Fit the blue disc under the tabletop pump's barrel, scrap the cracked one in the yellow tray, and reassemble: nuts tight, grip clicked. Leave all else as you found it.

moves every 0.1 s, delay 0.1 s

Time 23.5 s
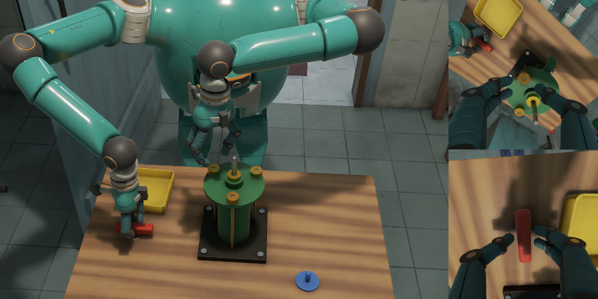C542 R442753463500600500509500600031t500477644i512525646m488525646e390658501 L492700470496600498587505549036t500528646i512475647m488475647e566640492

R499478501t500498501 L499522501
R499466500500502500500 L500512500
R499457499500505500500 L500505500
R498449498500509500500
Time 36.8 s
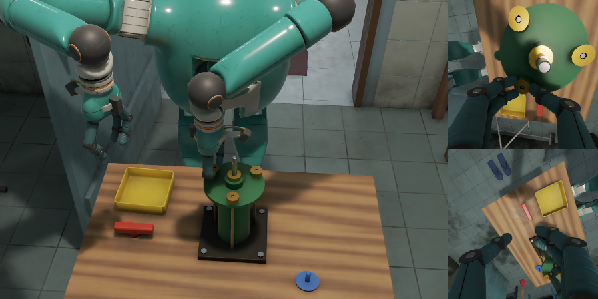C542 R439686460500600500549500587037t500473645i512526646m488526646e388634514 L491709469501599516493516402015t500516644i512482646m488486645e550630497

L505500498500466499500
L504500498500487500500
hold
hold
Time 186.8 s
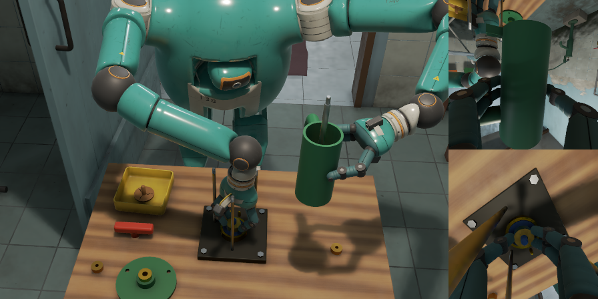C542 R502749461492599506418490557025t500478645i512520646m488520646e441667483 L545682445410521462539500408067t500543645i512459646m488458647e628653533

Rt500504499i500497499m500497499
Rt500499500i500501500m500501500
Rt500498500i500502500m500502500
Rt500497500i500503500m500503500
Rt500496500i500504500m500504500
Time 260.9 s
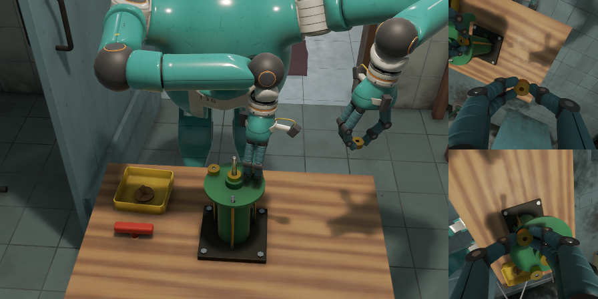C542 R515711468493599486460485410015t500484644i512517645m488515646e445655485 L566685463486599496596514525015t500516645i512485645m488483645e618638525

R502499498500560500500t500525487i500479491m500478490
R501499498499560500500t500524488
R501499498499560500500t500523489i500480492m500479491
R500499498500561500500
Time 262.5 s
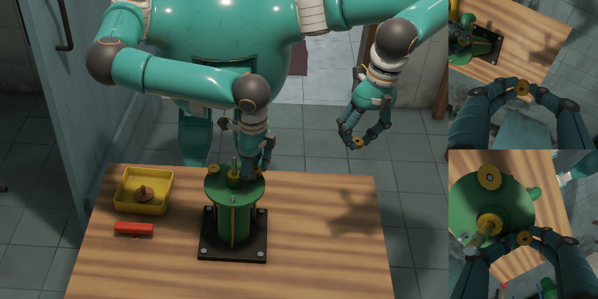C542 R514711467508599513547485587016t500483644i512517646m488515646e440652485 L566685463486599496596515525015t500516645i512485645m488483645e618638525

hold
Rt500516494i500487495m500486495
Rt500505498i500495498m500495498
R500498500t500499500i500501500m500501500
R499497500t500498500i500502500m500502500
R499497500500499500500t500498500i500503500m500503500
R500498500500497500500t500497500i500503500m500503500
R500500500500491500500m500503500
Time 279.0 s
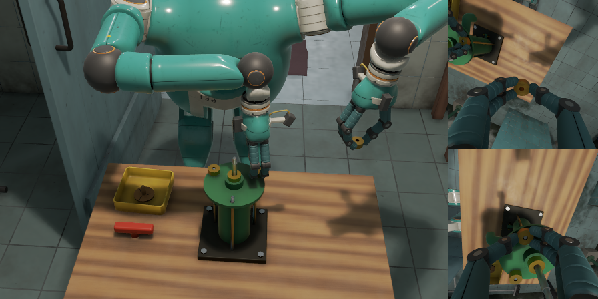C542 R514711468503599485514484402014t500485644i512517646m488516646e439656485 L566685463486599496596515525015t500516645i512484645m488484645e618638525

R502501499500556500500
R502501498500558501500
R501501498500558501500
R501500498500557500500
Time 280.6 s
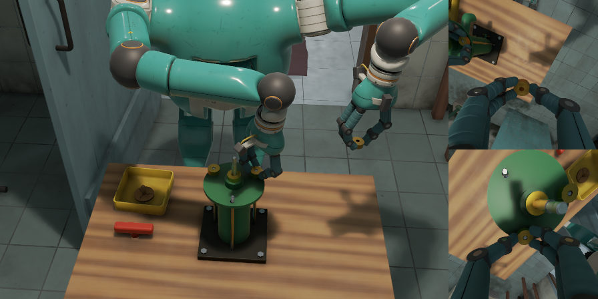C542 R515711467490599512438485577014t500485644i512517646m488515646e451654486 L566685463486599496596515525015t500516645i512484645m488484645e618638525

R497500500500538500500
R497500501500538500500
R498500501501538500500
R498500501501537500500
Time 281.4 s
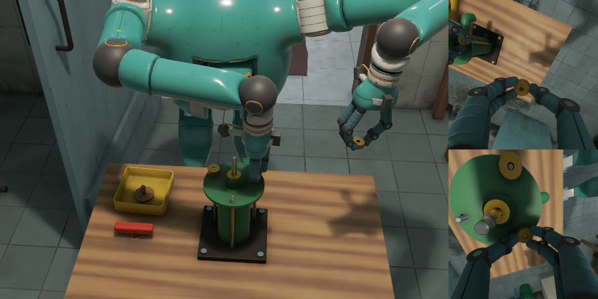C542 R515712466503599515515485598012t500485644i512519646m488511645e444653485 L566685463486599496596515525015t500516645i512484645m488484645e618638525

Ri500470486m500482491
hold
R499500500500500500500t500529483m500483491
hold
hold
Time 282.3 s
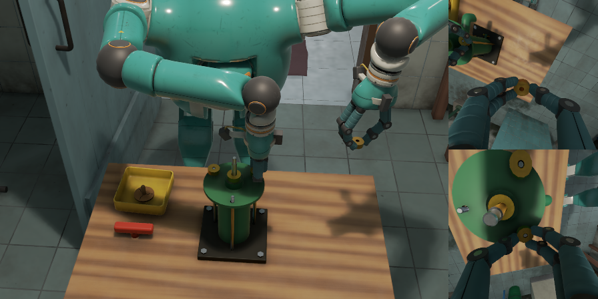C542 R515712466502599515510485598011t500486644i512519646m488510644e445654485 L566685463486599496596515525015t500516645i512484645m488484645e618638525

hold
Rt500526486i500472487m500485493
Rt500512495i500487496m500493498
Rt500499500i500500501m500501500
Rt500498500i500501500m500501500
Rt500498500i500502500m500502500
Rt500497500i500503499m500504500
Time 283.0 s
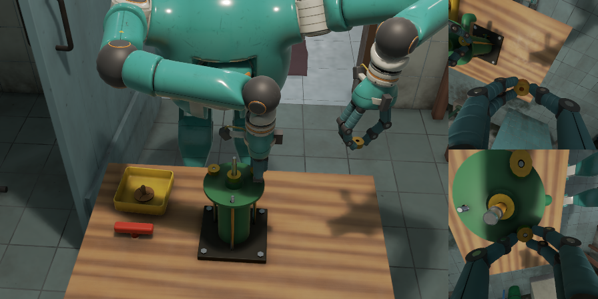C542 R516712466502599515509485598016t500483644i512522647m488512645e445654485 L566685463486599496596515525015t500516645i512484645m488484645e618638525

Rt500493500i500506499m500511500
Rt500493501m500514501
Rt500493501i500501500m500514501
Rt500494502m500505501
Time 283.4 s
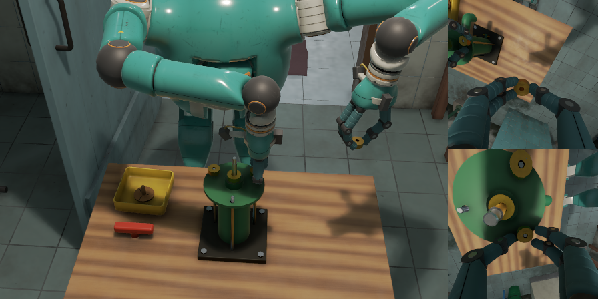C542 R515711466502599515509485598029t500478644i512527646m488523646e445654485 L566685463486599496596515525015t500516645i512484645m488484645e618638525

Rt500494502
Rt500494502m500498501
hold
Rt500494501m500499500
hold
R498492500500499501500t500494501 L491501498500499500500
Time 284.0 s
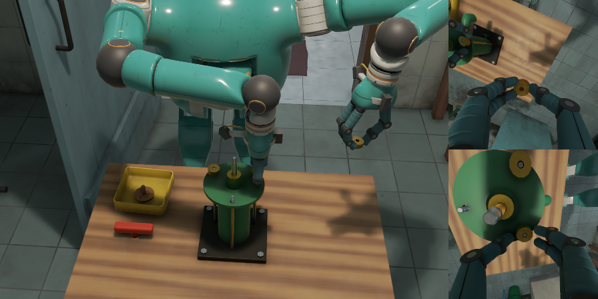C542 R516711466502599515509485598033t500475645i512525646m488525647e445653485 L566685463486599496596515525015t500516645i512484645m488484645e618638525

R496479500501498501500 L478502495500498500500
R496464500500499500500t500500501 L465503492500497500500
R496455501t500503500 L455505490500496500500
R487453500499500500500t500504499 L447506488500495500500
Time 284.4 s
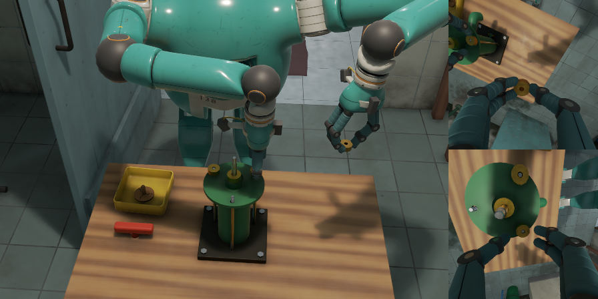C542 R514703466501599515508485599038t500470646i512525646m488525646e445649486 L558686461486599495595515527015t500516645i512484645m488484645e613637520

R474456499498500500500 L442506487500495501500e463492470
R458471498497500500500 L439506486499495501500e458491471
R446490498497500501500 L439506486499495501500
R441509497498500501500 L441506487500494500500
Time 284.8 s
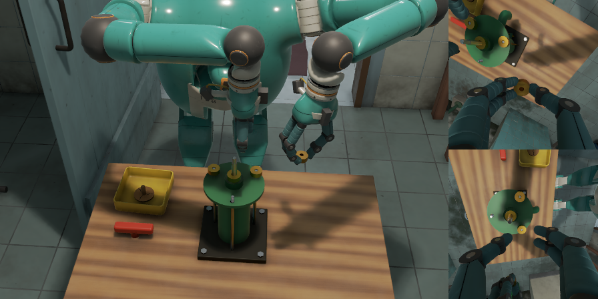C542 R504685466501599512508488599034t500474645i512525646m488525646e436640489 L534688456486599494593515534015t500516645i512484645m488484645e598634508

R443519497498500500500 L443506488500495500500e451495479
R446528497498500500500 L450507489499496501500e452486489
R449534498498500501500 L460508491499496501500e457484496
R453540498498500501500 L474511494e470490498
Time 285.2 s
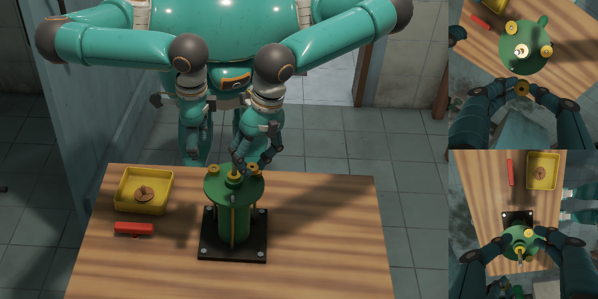C542 R479692465501600508508492599034t500474645i512525646m488525646e413644493 L509691450487599494590515541015t500516645i512484645m488484645e577631499

R457543498498500501500 L487515497e485498498
R460546498498500501500 L496512498e495500499
R462548498497500501500 Le499501499
R464547498497500500500 Lm500517493
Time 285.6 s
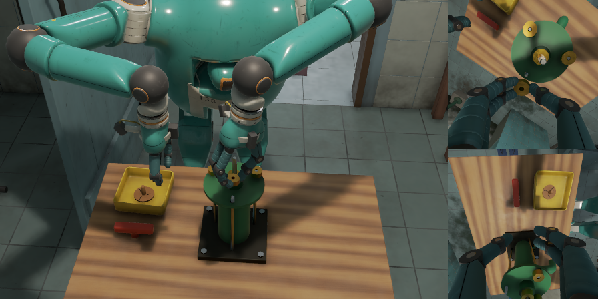C542 R462708464500600505508495600034t500474645i512525646m488525646e396653498 L502696449486599493589515543015t500516645i512484645m488484645e568629498

R465546498498500500500
R470541498498500500500
R477535499
R486528500e493506505
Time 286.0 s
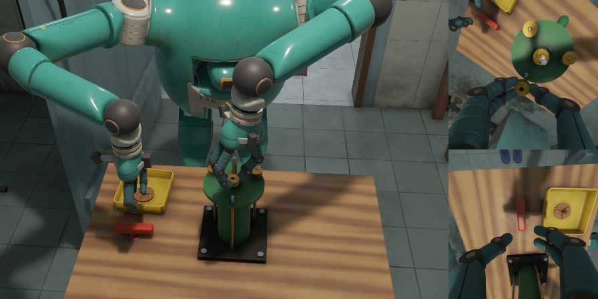C542 R447728463500600502508498600034t500474645i512525646m488525646e386660505 L502697449486599493589516543015t500516645i512484645m488484645e569629498

R493522500499500501500e498505501
R498513499
hold
hold
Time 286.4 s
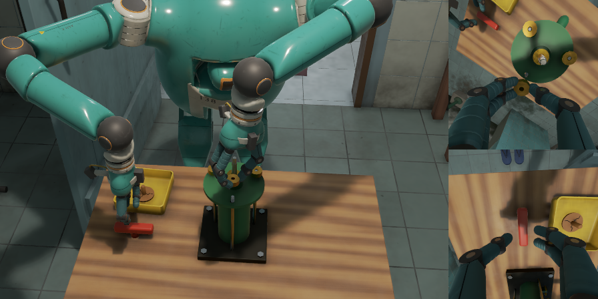C542 R441740463499600500508500600034t500474645i512525646m488525646e384663506 L502697449486599493589516543015t500516645i512484645m488484645e569629498

hold
hold
R502509500500501499500 L500506501
R503518500 L500513502e498499500
R502524500500501499500 L500518501e497500499
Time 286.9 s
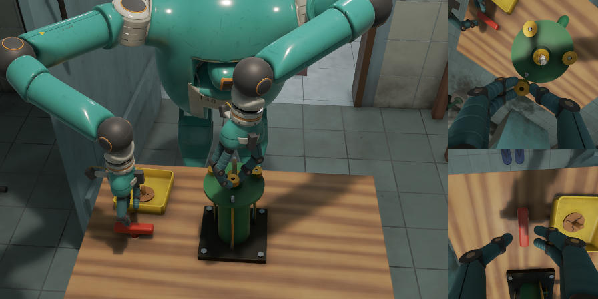C542 R442741463500600500508500600034t500474645i512525646m488525646e384664505 L502697449486599493589516543015t500516645i512484645m488484645e569629498

R501523500 L499518501e496500499
R501519500 L500517500
R501514500 L500511500
R500508500 L500508500
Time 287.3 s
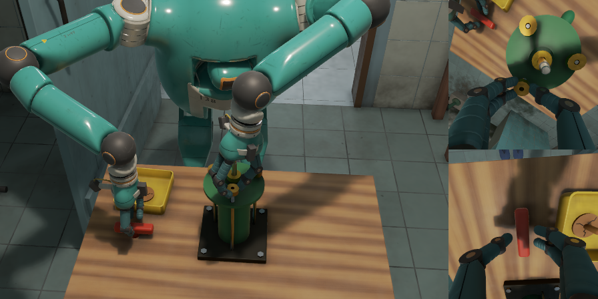C542 R442750463500600500509500600034t500474645i512525646m488525646e385668504 L502705449486599493589516543015t500516645i512484645m488484645e567630498

L500506500
L500504500
hold
hold
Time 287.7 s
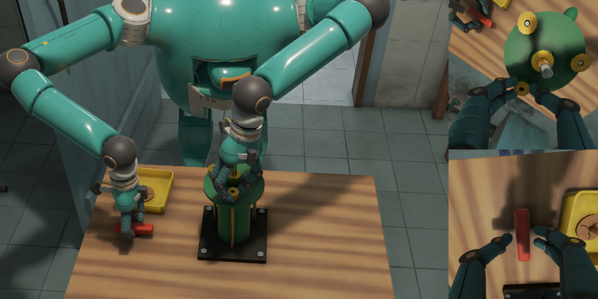C542 R443752463500600500509500600034t500474645i512525646m488525646e385669504 L502707449486599492589516543015t500516645i512484645m488484645e567631497

hold
hold
hold
hold
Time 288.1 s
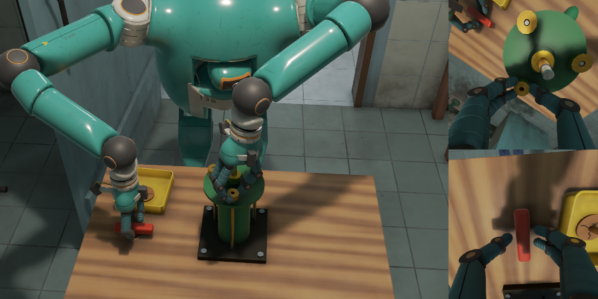C542 R443752463500600500509500600034t500474645i512525646m488525646e385669504 L502708449486599493589516543015t500516645i512484645m488484645e567631497

L499499500
hold
hold
Rt500508500i500492500m500492500 L500503500
Rt500504499i500497499m500497499 L500506500e497499500
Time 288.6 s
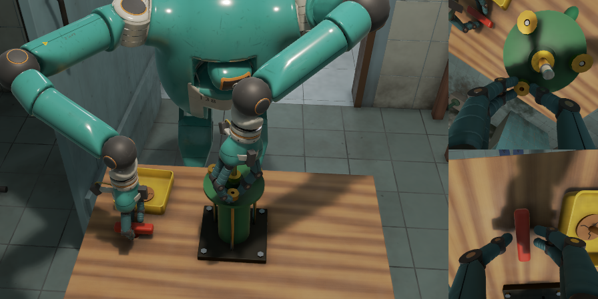C542 R443752463500600500509500600034t500474645i512525647m488524646e385669504 L502708449486599493589516543015t500516645i512485645m488484645e567631497

Rt500518494i500486496m500486496 L500507500
Rt500504500i500496500m500496500 L499504500
Rt500496501i500501501m500503501 L500502500500503500500
Rt500513495i500490497m500490497 L500502499500510500500t500481491m500516493
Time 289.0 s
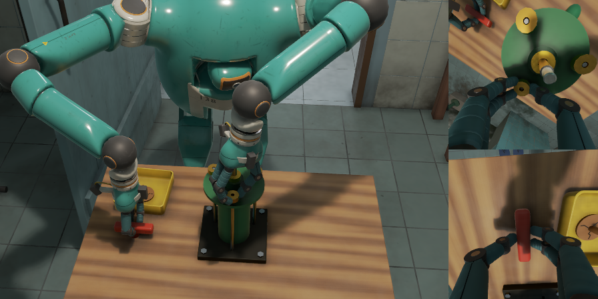C542 R443752463500600500509500600020t500481645i512518646m488518646e385669504 L502709449486599493589516543015t500516645i512484645m488483645e566630497

Rt500530484i500477490m500477490 L500503499500529500500
Rt500539474i500468483m500468483 L500503498500546500500
Rt500536476 L500503498501555500500
Rt500536476i500468483m500467483 L499503498501557500500t500480491i500515494m500518493
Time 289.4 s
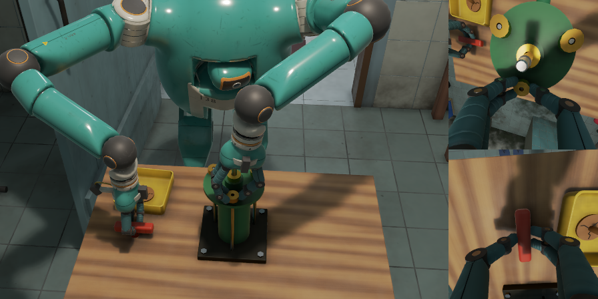C542 R443752463500600500509500600015t500485643i512517646m488517645e385669504 L502709449485599500599515497015t500516644i512484645m488483645e568635495

Rt500535477 L499503498501557500500
L499503499500557500500
L498503499500557500500
L498503499501557500500
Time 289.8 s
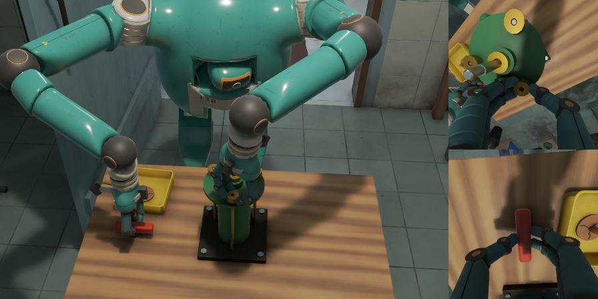C542 R442753463500600500509500600015t500485643i512517645m488517645e385669504 L502709448490599511564515425015t500516644i512484645m488483645e565644491

L498503500501557500500
L498503500501557500500e481508497
L498503501501557500500
L498503501501557500500
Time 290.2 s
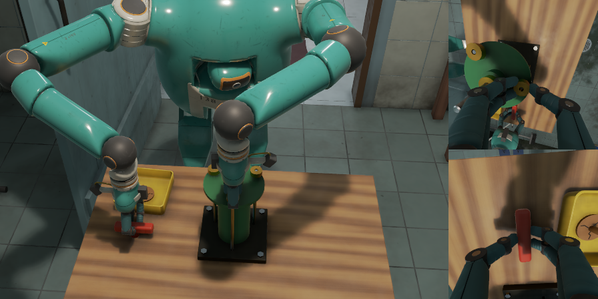C542 R443753463500600500509500600015t500485643i512517645m488517645e385669504 L501709448502599515488515402015t500516644i512484645m488483645e557648489

L498503502501557500500
L498503502500557500500
L499503502500557500500
L499503503501558500500
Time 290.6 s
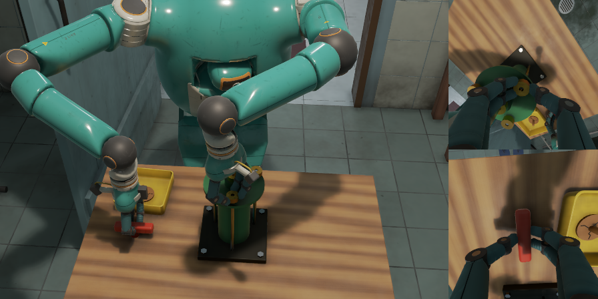C542 R443753463500600500509500600015t500485643i512517645m488517645e385669504 L501709448511599510426515434015t500516644i512484645m488483645e553650488

L500503503501557499500e505497501
L500503503500557499500
L500502502500557500500
L501503502501557500500
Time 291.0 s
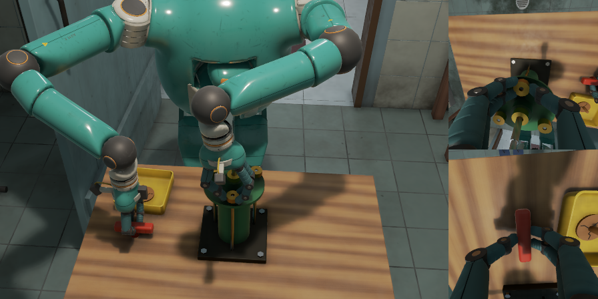C542 R442753463500600500509500600015t500485643i512517645m488517645e385670504 L501710449515599498402516510015t500516644i512484645m488483645e555649489

L501503502501557500500
L501503502500553499500t500481492
R500500500 L501503501500534499500
L500503500500513500500
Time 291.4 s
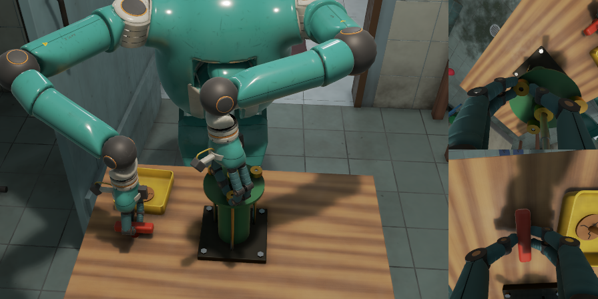C542 R443752463500600500509500600015t500485643i512517645m488517645e385670504 L501710449510599487439516578015t500516644i512484645m488483646e562649489

L500502500501503500500
hold
Lt500482492i500515494m500517492
R500498500 Lt500487495i500511496m500513495
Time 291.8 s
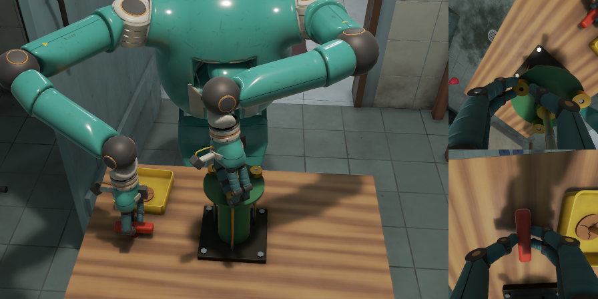C542 R443752463500600500509500600015t500485643i512517645m488517645e385670504 L501710449508599487449515585015t500516644i512484645m488483646e564650489

R500485500 L500501500t500495499i500504499m500505499
R499470499 L500499499t500501500i500499500m500499500
R499456498e497476506 L500498499t500502500i500498500m500498500
R498447498t500535478i500467482m500467482 L500498500499499500500t500503500i500497500m500497500
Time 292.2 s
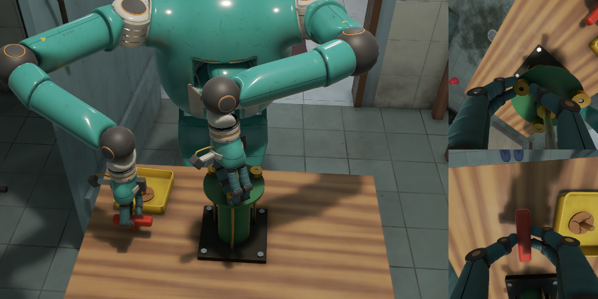C542 R442746463500600500509500600015t500485643i512517645m488517645e384667505 L501709449508599487449515585018t500517645i512483646m488482646e564650489

R497438497 L500498500499497500500t500503500i500496500m500497500
R497435498 L500500500500491500500i500497500m500497500
R497433497 L499500499500472500500t500503500i500498500m500499500
R497435497 L499500498500452499500t500503500i500498500m500499500
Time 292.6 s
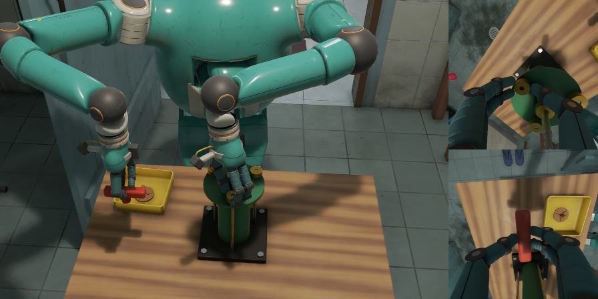C542 R441721462500600500509500600015t500485643i512517645m488517645e383656508 L501709449509599487444516581025t500521645i512479646m488478646e563649489

R496440497e506478503 L499500498500442499500t500503500m500499500e479496500
R497446497e507479502 L499499498499440499500i500498500
R498456497500499500500 L500498498499440498500
R499467498 L500498497500439498500
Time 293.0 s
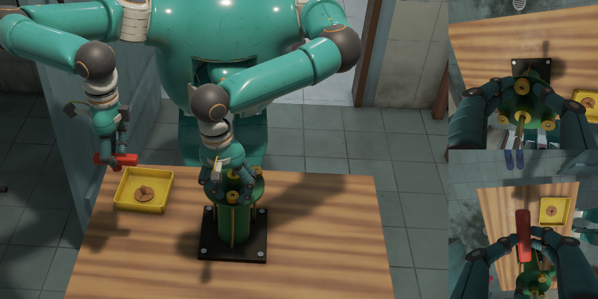C542 R440695461501600500509500600015t500485643i512517645m488517645e385647510 L501709449516599497403516518030t500524645i512477646m488477646e555648489

R499483499 L501499497501440498500
L501499498501440497500
L502498498501440497500t500501500
L502498498501440498500
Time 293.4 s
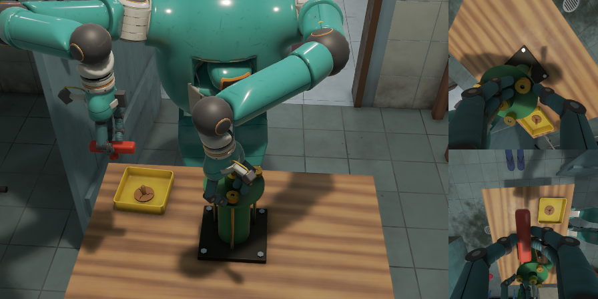C542 R440686460501600500508500600015t500485643i512517645m488517645e386644510 L501708448514598515433520429031t500524645i512477646m488477646e549650489

L503499499501440499500
L503500499500439500500e521494500
L503501500499440500500
L503501501498440500500
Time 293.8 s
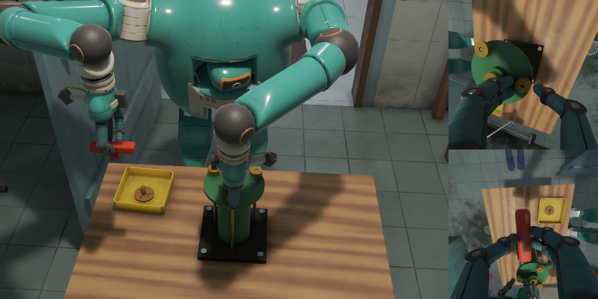C542 R440686460501600500508500600015t500485643i512517645m488517645e386644510 L501707447497598521514522403032t500525645i512477646m488477646e554650488

L503502502498440499500
L502502502498439498500
L501502503498439498500e516477510
Rt500534479 L500501503499440498500
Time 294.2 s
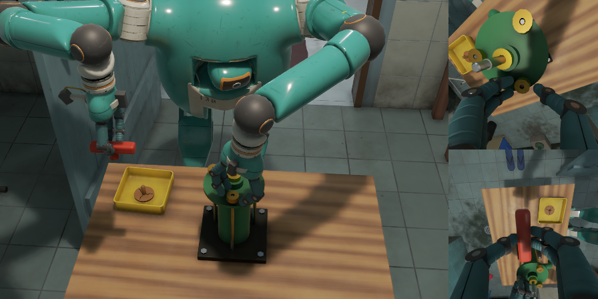C542 R440686460501600500508500600015t500485643i512517645m488517645e386644510 L502708448484598509584518449032t500525645i512476646m488477646e566644491

L500500502500440498500
L500501502500443499500
L500501501500464499500
L500500501500486500500
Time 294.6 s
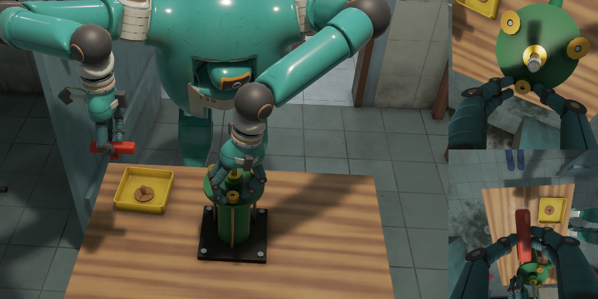C542 R440686460501600500508500600015t500485643i512517645m488517645e386644510 L502709449485599495595516527032t500525645i512476646m488477646e568633496

hold
hold
L500500500t500497500i500503500m500503500
L500501500500501500500t500496500m500504500
Lt500496500i500504500m500504500
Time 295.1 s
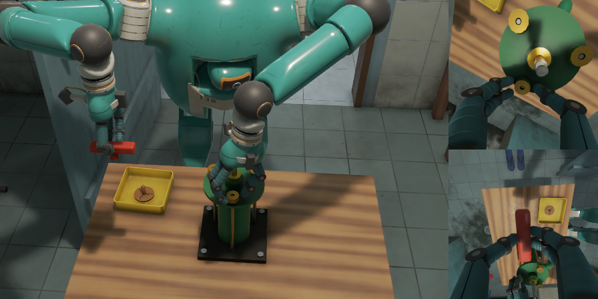C542 R440686460501600500508500600015t500485643i512517645m488517645e386644510 L502709449485599494593516532032t500525645i512477646m488477646e568632496

L500502500500502500500t500496500i500504500m500504500
L500502500500503500500t500496500m500504500
L500501499500508500500t500496500i500504500
L500501499500528499500t500486495i500510497m500511497
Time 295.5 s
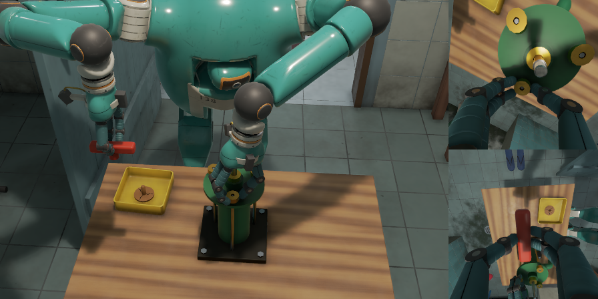C542 R440686460501600500508500600015t500485643i512517645m488517645e386644510 L502709449485599495594516530022t500520645i512481646m488482646e568633496

L500501498500548499500t500472485i500521491m500521490
L500501497501558500500t500467480i500525488m500526487
L499501498501560500500t500472484i500521490m500523489
L498500498500561500500t500473486i500522491m500523490
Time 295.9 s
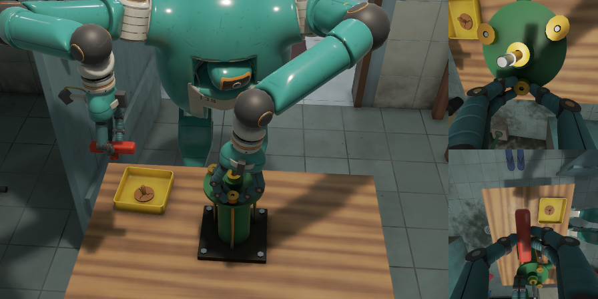C542 R440686460501600500508500600015t500485643i512517645m488517645e386644510 L502710448485599504595515472016t500517644i512483646m488483646e567640492

L498500498500561500500t500474487e481514493
L498500499500561501500
L498500499500560501500i500521491
L498500500500560500500t500475487
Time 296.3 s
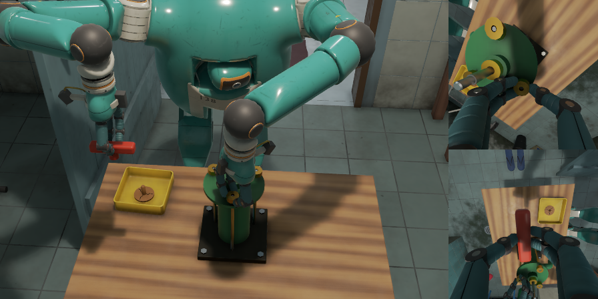C542 R440686460501600500508500600015t500485643i512517645m488517645e386644510 L502710448494599514537516409016t500516644i512484646m488483646e561647489

L497500500500561500500t500475488i500520492m500522491
L498500501500561500500
L498500501500561500500t500476489i500519492m500521491
L498500502500560500500t500477489e495497501
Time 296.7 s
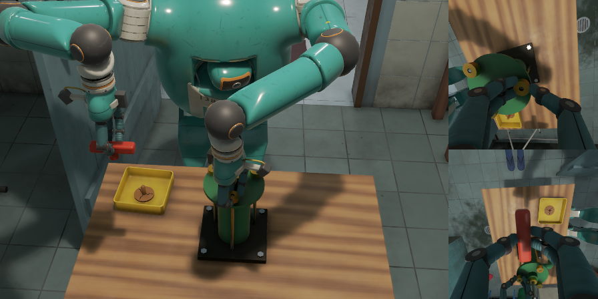C542 R440686460501600500508500600015t500485643i512517645m488517645e386644510 L501710448507599514452516413016t500516644i512484646m488483646e554650488

L499500502500560500500i500518492
L499500502500561500500t500478490i500517493m500520492
L500500502501561500500
L500500502501560500500t500479490
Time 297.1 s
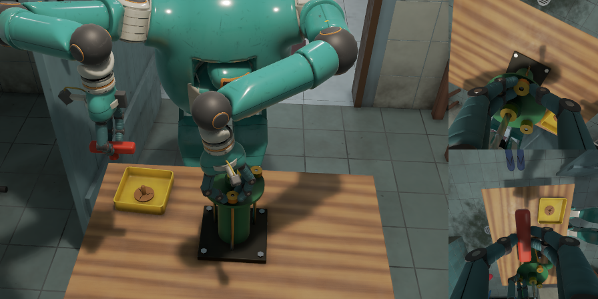C542 R440686460501600500508500600015t500485643i512517645m488517645e386644509 L501710448515599503403516482016t500516644i512484646m488483646e554649488

L501500502501560500500i500516493m500519492
L501500502500560500500e519498501
Rt500534480i500467481m500466481 L501500501500557500500t500480491i500516494
L501500500500536500500
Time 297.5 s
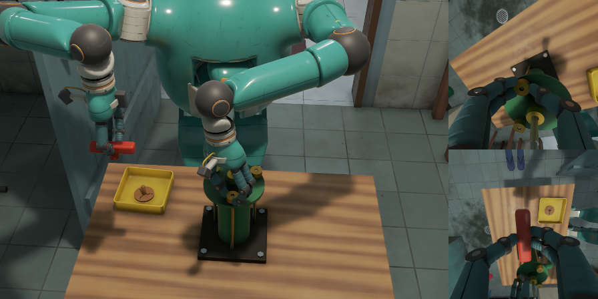C542 R440686460501600500509500600015t500485643i512517645m488517645e386644510 L501710449513599492418516556016t500517644i512484646m488483646e560649489

hold
L500500499501502500500
hold
hold
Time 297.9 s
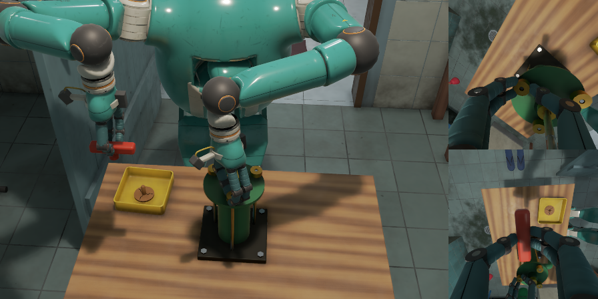C542 R440686460501600500508500600015t500484643i512517645m488517645e386644510 L501710449508599486449516585016t500517644i512484646m488483646e564649489

Lt500485494i500511496m500514495
L500499500t500495499i500504499m500505499
L500498500t500501500i500499500m500499500
L500498500500498500500t500502500i500498500m500498500
L499498500499496500500t500502499i500497499m500497499
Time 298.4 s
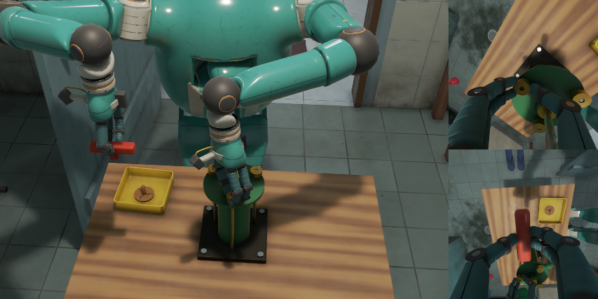C542 R440686460501600500508500600015t500484643i512517645m488517645e386644510 L501709449508599487449515585020t500519645i512483646m488482647e564649489

L499499500499491500500t500503499i500496499m500496499
L499500499500472500500i500497500m500497500
L499500498500452499500t500502500i500497500
L499500498500442499500t500502501i500497501m500498501
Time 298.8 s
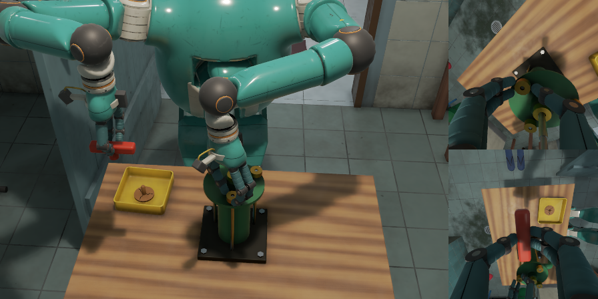C542 R440686460501600500508500600015t500484643i512517645m488517645e386644510 L501709449512599490427515566027t500522644i512479646m488478646e562649489

L499499498499440499500t500502501e481497501
L500499498499440498500m500499500
L500498498500440498500
L500499498501440498500t500501500
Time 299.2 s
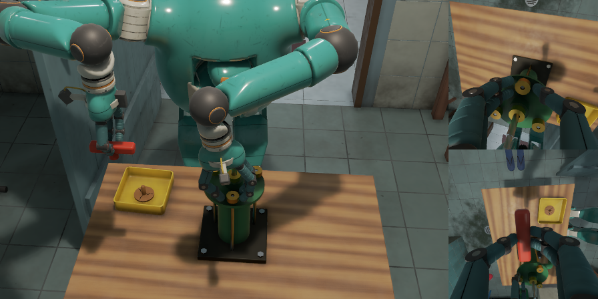C542 R440686460501600500508500600015t500484643i512517645m488517645e386644510 L501708448517598503403518485030t500524645i512477646m488477647e553648489

L501498497501439497500
L502498498501440497500
L503498498501440498500
Re500501500 L503499499501440499500e513497500
